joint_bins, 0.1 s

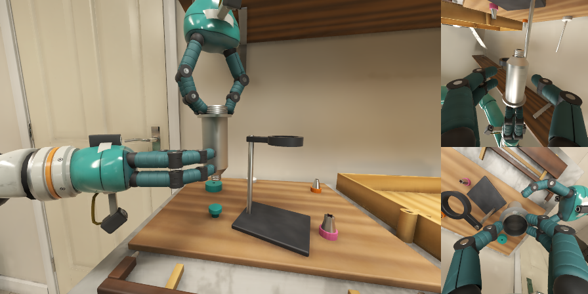R joints 113 44 -71 87 107 -100 -36, 462 -52 259, 0 -2 -100, -27 96 -2, 36, tips 0 -27 145, 12 26 146, -12 26 146. L joints 89 63 -103 117 -97 -31 87, 447 -20 173, 29 -96 1, 96 29 -3, 57, tips 0 38 145, 12 -36 147, -12 -36 147. Torso joints 474. Base. Head -10 8. Camera 199 -15 226, 98 -17 -14, -17 -99 0

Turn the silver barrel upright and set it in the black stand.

133 133 127 123 132 123 121 42 128 128 128 128 128 128 128 128 128 126 124 132 139 166 126 96 122 128 128 128 128 128 128 128 128 128 128 128 128 128 128 128
